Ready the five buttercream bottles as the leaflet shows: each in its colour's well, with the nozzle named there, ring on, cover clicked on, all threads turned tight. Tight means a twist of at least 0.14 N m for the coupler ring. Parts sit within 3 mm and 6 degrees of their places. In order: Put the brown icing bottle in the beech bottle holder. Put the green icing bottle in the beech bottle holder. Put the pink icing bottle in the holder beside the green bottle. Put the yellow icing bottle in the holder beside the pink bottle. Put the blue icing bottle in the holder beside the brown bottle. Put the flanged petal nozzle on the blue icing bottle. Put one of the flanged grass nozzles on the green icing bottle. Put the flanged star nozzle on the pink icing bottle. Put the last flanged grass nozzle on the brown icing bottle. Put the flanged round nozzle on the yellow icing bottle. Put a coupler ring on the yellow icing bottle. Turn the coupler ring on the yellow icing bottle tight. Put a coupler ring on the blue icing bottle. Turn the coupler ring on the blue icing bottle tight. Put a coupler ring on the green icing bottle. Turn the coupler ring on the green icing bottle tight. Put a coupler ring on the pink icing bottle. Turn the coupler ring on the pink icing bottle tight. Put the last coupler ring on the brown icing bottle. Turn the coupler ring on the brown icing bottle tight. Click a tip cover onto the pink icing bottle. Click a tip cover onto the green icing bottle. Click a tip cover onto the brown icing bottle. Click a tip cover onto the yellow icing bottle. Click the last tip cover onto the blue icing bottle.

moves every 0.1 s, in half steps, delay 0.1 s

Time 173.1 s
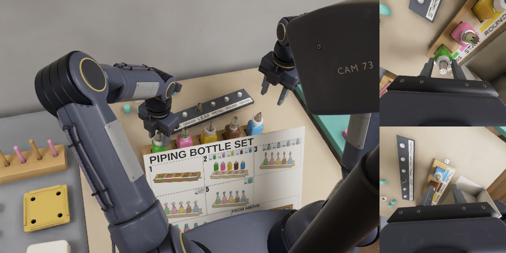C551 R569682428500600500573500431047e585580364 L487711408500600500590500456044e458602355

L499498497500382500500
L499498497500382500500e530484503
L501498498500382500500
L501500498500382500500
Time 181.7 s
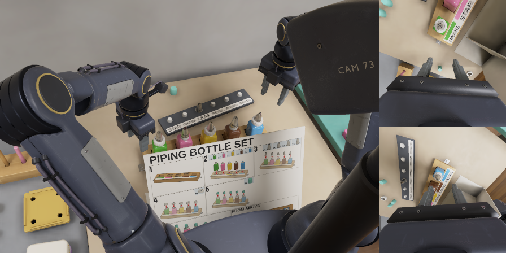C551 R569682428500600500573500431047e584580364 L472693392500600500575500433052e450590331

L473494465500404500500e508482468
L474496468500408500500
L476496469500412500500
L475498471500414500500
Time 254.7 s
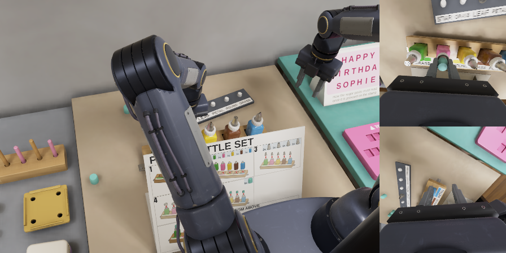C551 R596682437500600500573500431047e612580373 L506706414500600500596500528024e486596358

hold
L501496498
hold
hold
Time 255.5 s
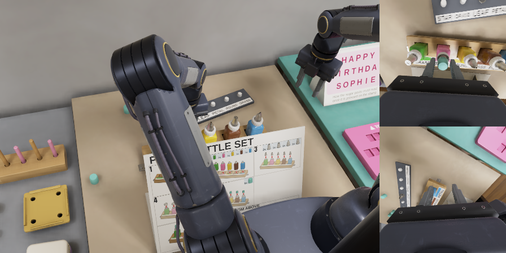C551 R596682437500600500573500431047e612580373 L506703414500600500596500528037e486594355

L439464474500490500500
L414480465500488500500
L406494463500486500500
L400500462500484500500
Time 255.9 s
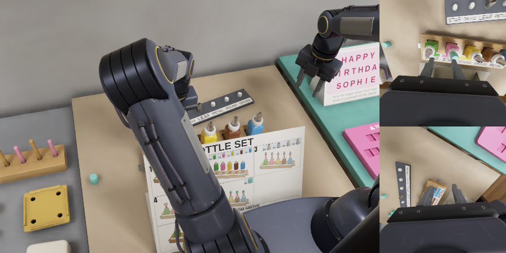C551 R596682437500600500573500432047e612580373 L491696407500600500594500535043e481590345

L400502462500484500500
L399504459500486500500
L399504459500486500500
L398506458499484502500
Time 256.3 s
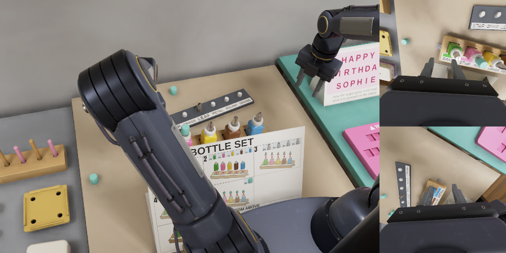C551 R596682437500600500573500431047e612580373 L470697399501600500589499545043e476590338

L398508461499484502500
L406518463500486500500e467518485
L414530465500488500500
L426546469500490500500
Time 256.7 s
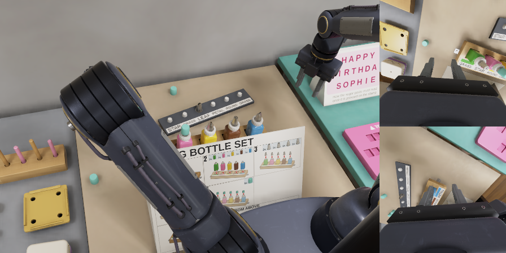C551 R596682437500600500573500431047e612580373 L450701392501600500584500554043e470593334

L442554477500490500500
L458564482
L473566487501496503500
L484568491
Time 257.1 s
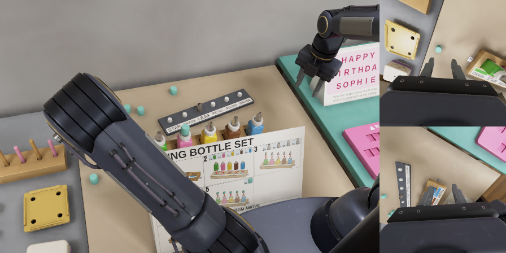C551 R596682437500600500573500431047e612580373 L441712388501600500582499558043e464600337

L491564495
L496556498500498500500
L501546498
L501524498
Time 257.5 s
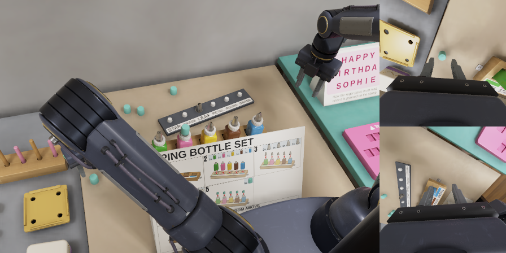C551 R596682437500600500573500431047e612580373 L439726388501600499581500559043e460607342

hold
hold
L503498499
hold
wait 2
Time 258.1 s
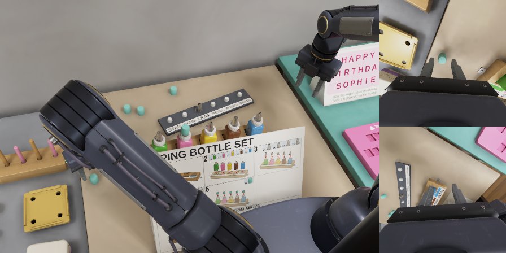C551 R596682437500600500573500431047e612580373 L439727388500600500581500559043e460608343

hold
hold
L504498497
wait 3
L502516496
L503534495502500501500
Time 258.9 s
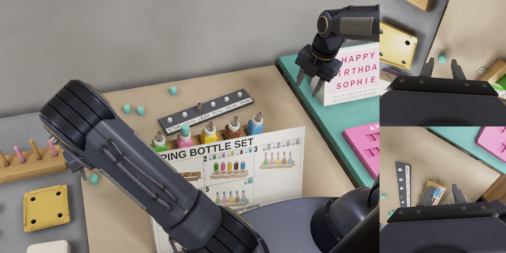C551 R596682437500600500573500431047e612580373 L439730387500600500581500559043e460608343

L503542495
L501532498
L501518498
hold
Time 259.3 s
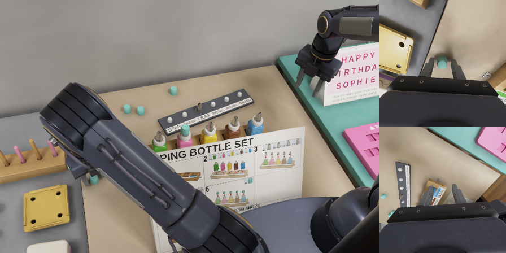C551 R596682437500600500573500431047e612580373 L439735387500600500581500559043e458613346

hold
L501498498500500500460
L501498498500500500460
L501498498500500500460
L503498499
L503498499500500500461
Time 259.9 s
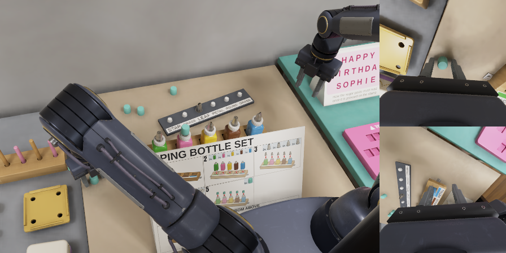C551 R596682437500600500573500431047e612580373 L439735387500600500581500559025e458613346

hold
hold
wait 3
L503470499
L506440501500502500500
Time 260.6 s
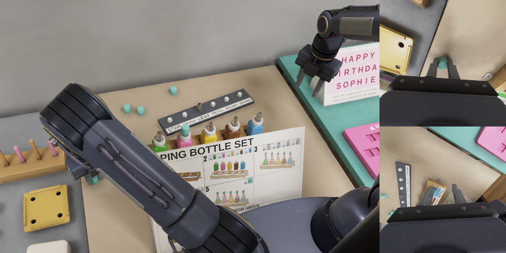C551 R596682437500600500573500431047e612580373 L439735387500600500581500559024e458611345

L515418506500504500500
L527412510500506500500
L543410517500508500500e533448472
L558418523500510500500
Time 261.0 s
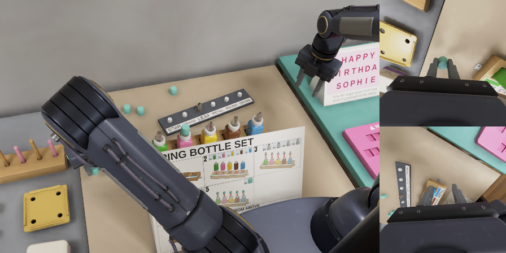C551 R596682437500600500573500431047e612580373 L443719389500600500582500557024e465600339

L572426530500514500500
L585438537500518500500
L593450539500520500500
L596458541500520500500
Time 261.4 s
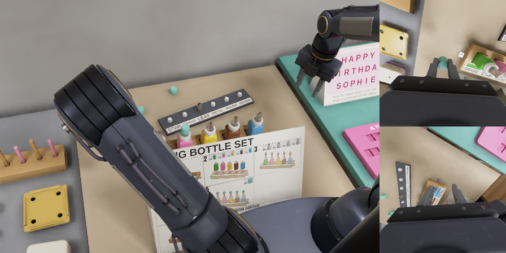C551 R596682437500600500573500431047e612580373 L458705395500600500588500548024e472593338

L596462541500520500500
L594466540500520500500
L586472535500518500500
L576480532500514500500
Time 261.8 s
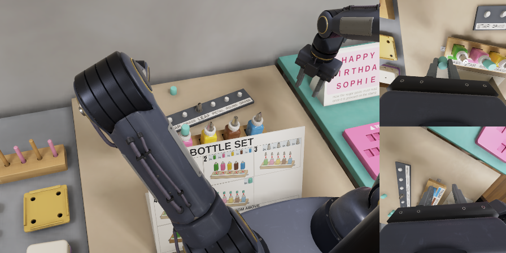C551 R596682437500600500573500431047e612580373 L477697404499600500594500534024e479590342

L554498522500510500500
L533512511500508500500
L514514503
hold
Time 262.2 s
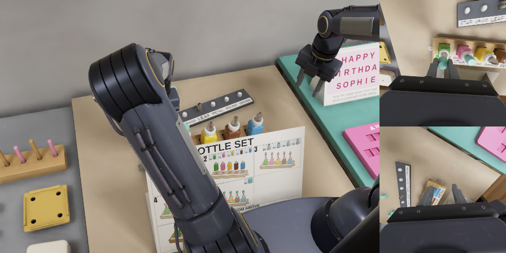C551 R596682437500600500573500432047e612580373 L487697408499600500596501528024e481591346

hold
L501498498
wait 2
L501514494
L502530492499500497500
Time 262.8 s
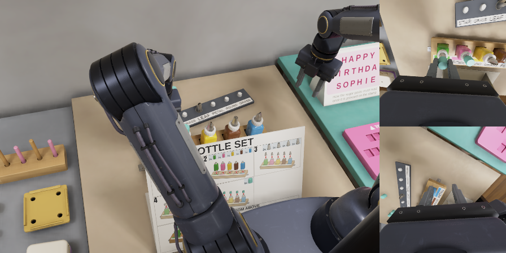C551 R596682437500600500573500431047e612580373 L487699408499600500596501528024e481592347

L502540492
L499538497
L501530498e491518516
L501520498e492514511
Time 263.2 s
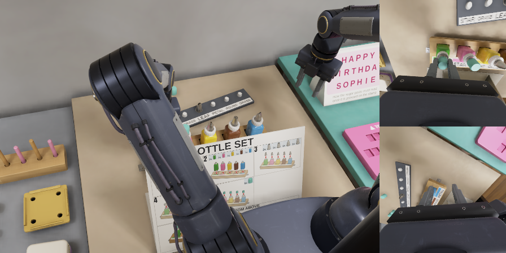C551 R596682437500600500573500432047e612580373 L488706408500600500596500528024e479595350

hold
hold
hold
hold
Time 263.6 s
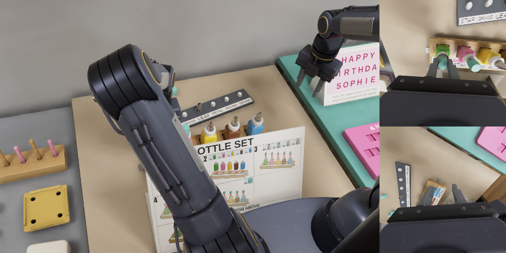C551 R596682437500600500573500432047e612580373 L487706408500600500596500528024e479595350

L499508497
L500500496500500500513
L502498496
hold
hold
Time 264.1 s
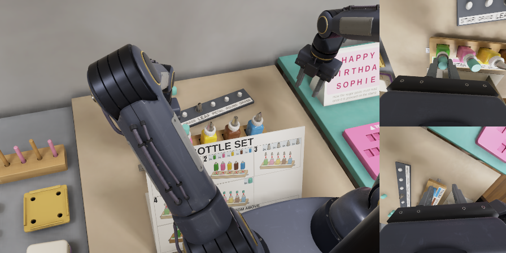C551 R596682437500600500573500431047e612580373 L488706408501600500596500528024e479595350

hold
hold
hold
hold
L498474499500500500506
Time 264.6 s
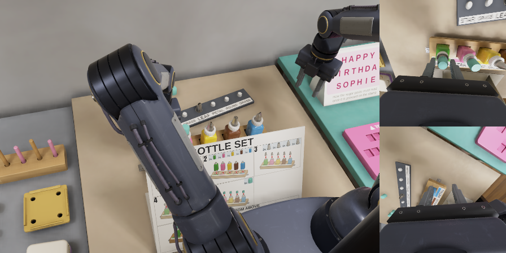C551 R596682437500600500573500431047e612580373 L488706408500600500596500528037e479595350

L498452504502498501500
L488460530505490503500
L478490561508482502500
L470520581510476503500
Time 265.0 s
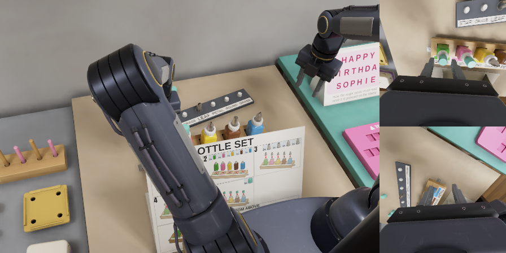C551 R596682437500600500573500431047e612580373 L486699412499600502595500532043e480594349

L467534587513474505500
L467540587514474508500
L466540588514472508500
L465542590511472508500
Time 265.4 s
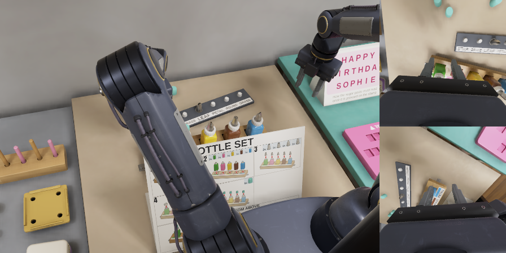C551 R596682437500600500573500432047e612580373 L479706430495599510587500549043e481603362

L465542586511474508500
L467544582511476508500
L469544579511476508500
L474542570511478508500e514570551
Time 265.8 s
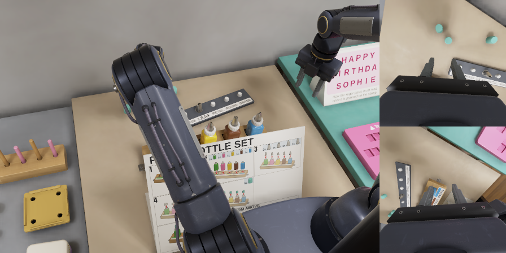C551 R596682437500600500573500431047e612580373 L471715448487598515577500564043e484616375

L477542556510482507500
L484544534506488506500
L491540516
L499524502
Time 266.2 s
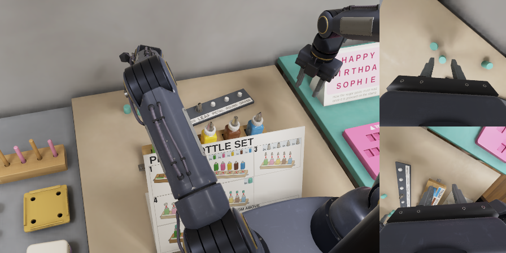C551 R596682437500600500573500431047e612580373 L467724458481597517569500572043e486627381

hold
L501498498
hold
hold
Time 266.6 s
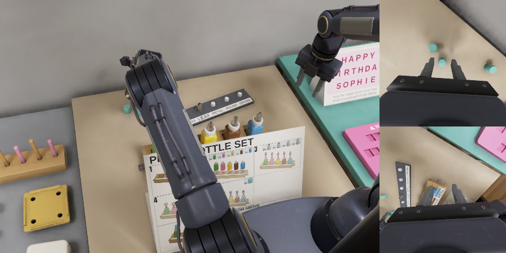C551 R596682437500600500573500431047e612580373 L467726458481597518569500572043e486628381

hold
L502518496
L503536495
L501542494
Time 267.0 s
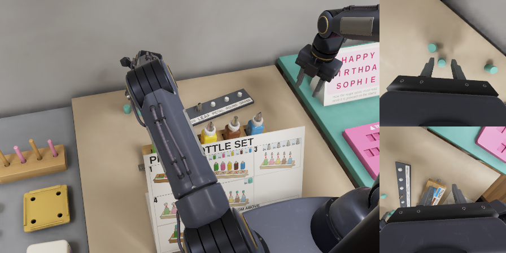C551 R596682437500600500573500431047e612580373 L467731458481597518569500572043e486630382

L499534497
L499520497
hold
L501498498501500498500
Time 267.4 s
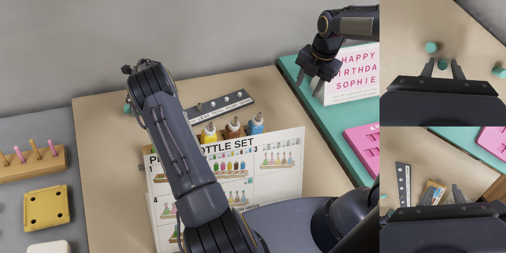C551 R596682437500600500573500431047e612580373 L467735458481597518569500572043e486633383

L501498498501500498460
L501498498500500500460
L501498498500500500460
hold
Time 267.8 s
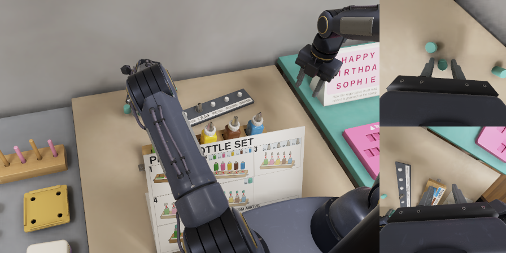C551 R596682437500600500573500431047e612580373 L467735458482597518569500572027e486633383

L499498497500500500473
hold
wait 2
L515476494500502500500
L530456487500506500500
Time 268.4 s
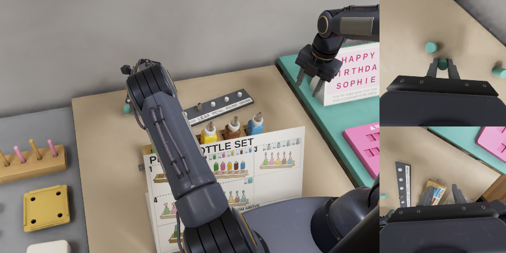C551 R596682437500600500573500431047e612580373 L467735457482597518569500572024e486632383

L554446477500510500500
L572450468500514500500
L585450464500516500500
L588452464500516500500
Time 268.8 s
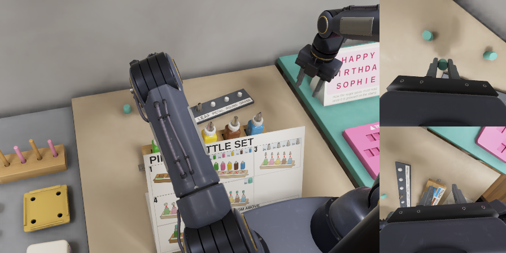C551 R596682437500600500573500431047e612580373 L479724453483597520575500566024e491617379

L589454462498516499500
L593454459498518499500
L593454459500518500500e529452475
L594454460500518500500
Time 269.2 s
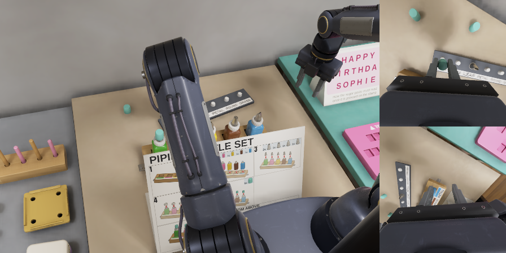C551 R596682437500600500573500431047e612580373 L498715445486597521582500557024e499605373

L594454460498518499500
L594454460498518499500
L592456461500518500500
L593454459500518500500
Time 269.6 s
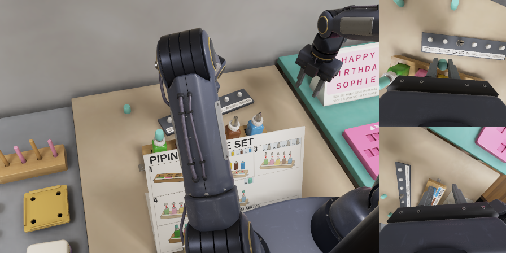C551 R596682437500600500573500431047e612580373 L520705437489597523590500544024e506596367

L589456462500518500500
L585460464500516500500
L577468467500514500500
L569476469498514499500
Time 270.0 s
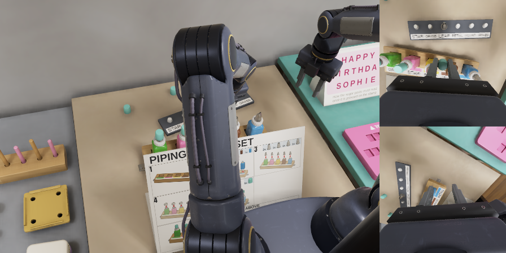C551 R596682437500600500573500431047e612580373 L535697430491597525594500534024e512590362

L549494477498510499500
L528510486500506500500
L513512493
hold
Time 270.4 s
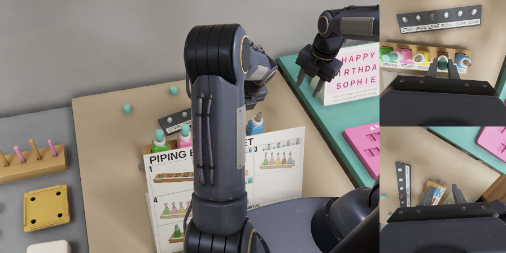C551 R596682437500600500573500431047e612580373 L545697426493597525596500528024e515590362

L499500497
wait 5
L496500498
hold
hold
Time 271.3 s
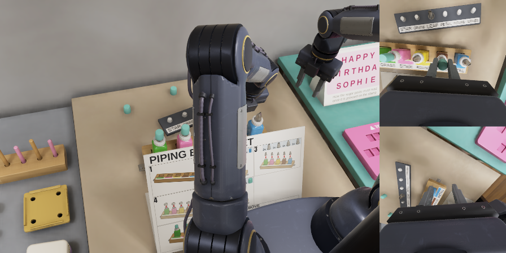C551 R596682437500600500573500431047e612580373 L545697426493597525596500528024e515590362

hold
L498514495
L498530495
L498538495
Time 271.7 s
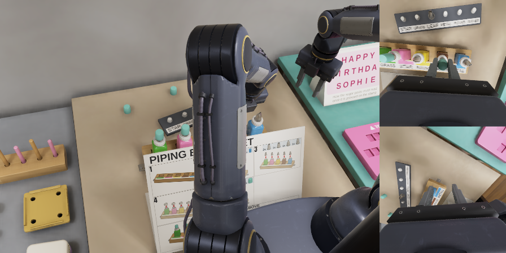C551 R596682437500600500573500431047e612580373 L544699426493597525596500528024e516591363

L499536497
L502530496500500500500
L501520498
L497516496
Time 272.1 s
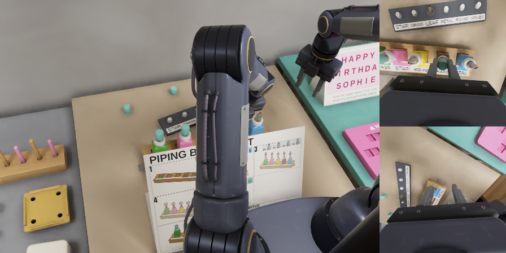C551 R596682437500600500573500431047e612580373 L545705426493597525596500528024e518593366

hold
hold
hold
L497508496
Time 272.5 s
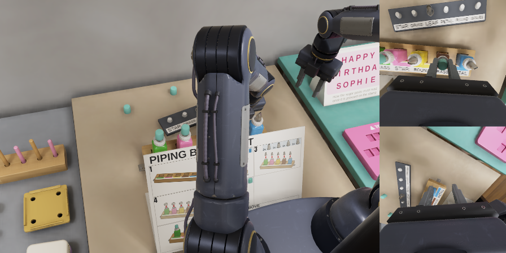C551 R596682437500600500573500432047e612580373 L544705426493596525596500528024e518593366

L497500496497500501513
L497498496
hold
hold
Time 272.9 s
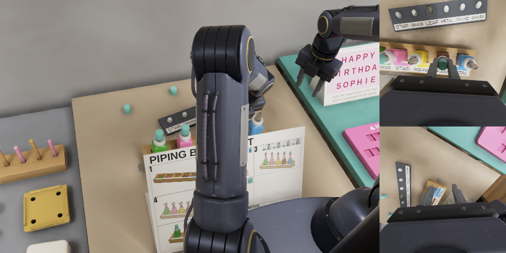C551 R596682437500600500573500431047e612580373 L544705426493597524596500528036e517593366

hold
hold
L501498498
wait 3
L499470497500500500506e483492489
L496444500e474482477
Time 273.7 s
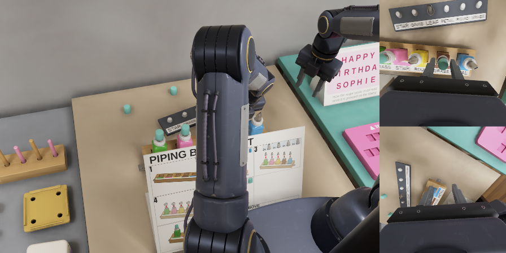C551 R596682437500600500573500431047e612580373 L544703426493597524596500528037e517592365

L470438509503498499500e463482476
L441456520500496500500e457490483
L415482531500496500500
L404508534500496500500
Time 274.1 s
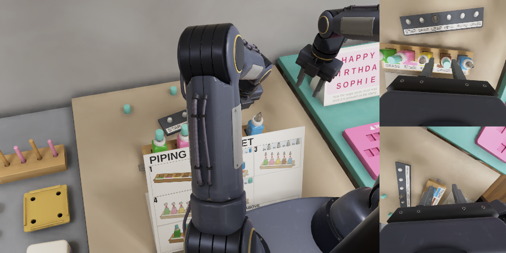C551 R596682437500600500573500432047e612580373 L536694429492597524595500530043e508590361

L398524538500494500500
L398530538500494500500
L398534538502494501500
L398534538502494501500
